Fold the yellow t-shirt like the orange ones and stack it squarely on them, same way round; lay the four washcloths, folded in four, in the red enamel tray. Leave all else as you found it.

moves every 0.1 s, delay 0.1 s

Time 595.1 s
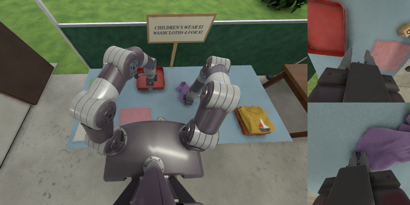C565 R570715341501600502517498598013e566590326 L495673358500600501500501400040e475568311

R500507500499500501494
R500507500499500500495
hold
hold
hold
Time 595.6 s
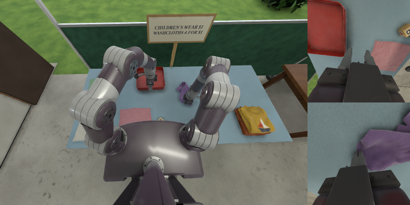C565 R571715342500600501517499598002e566590326 L495673358500600501500501400040e475568311

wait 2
R500497500
R500486502
R500477505
R500472504
R500470505
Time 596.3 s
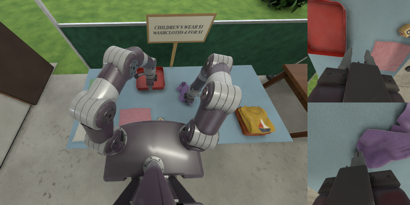C566 R570710343500600501518499598002e565585324 L494673357500600500500500400040e475568310

R499469507
R499467510500499500500
R499466512502498500500
R498463515503498500500
R496461518503498500500
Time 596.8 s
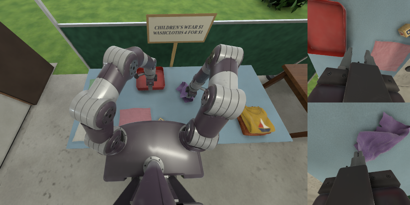C566 R570693347501600502516498599002e563571319 L494673357500600500500500400040e475568310

R495459520502498499500
R495458520503498499500
R495458517503498499500
R495458513503498500500
R494458508504497500500
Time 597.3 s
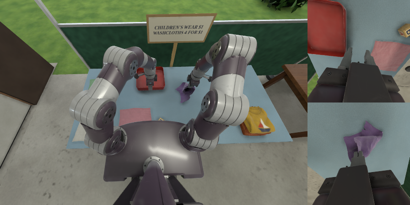C566 R568671358502600508512492599002e558558311 L495673357500600500500500400040e475568310

R494458503504496499500
R493458499504496499500
R492458498505495499500
R490458497505494499500
R489458496505495499500
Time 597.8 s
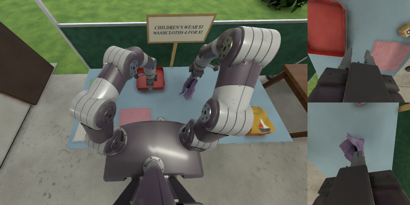C566 R565648360503599516505484598002e554546298 L494673358500600500500500400040e475568311

R488458494505495499500
R488460492504495499500
R493475494502497499500
hold
hold
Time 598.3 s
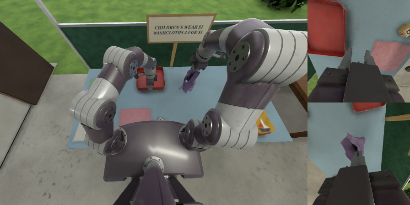C565 R560628357503597524497476597002e550539283 L495673358500600500500500400040e475568311

R500501500
hold
R499500499
hold
hold
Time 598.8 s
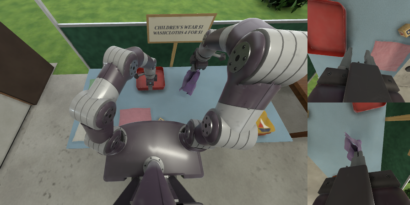C566 R560628357503597524497476597002e550539283 L495673358500600501500501400040e475568311

hold
hold
hold
hold
hold
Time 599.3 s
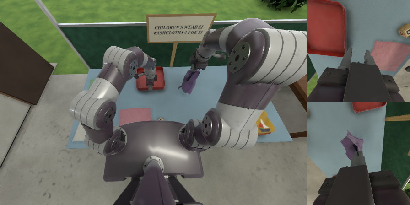C566 R560628357503597524497476597002e550539283 L495673358500600500500500400040e475568311

hold
hold
hold
hold
hold
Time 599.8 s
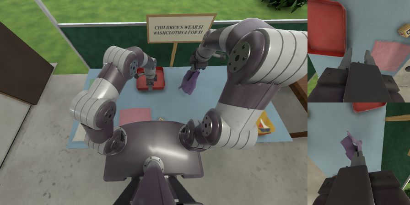C566 R560628357503597524497476597002e550539283 L495673358500600500500500400040e475568311

hold
hold
hold
hold
hold
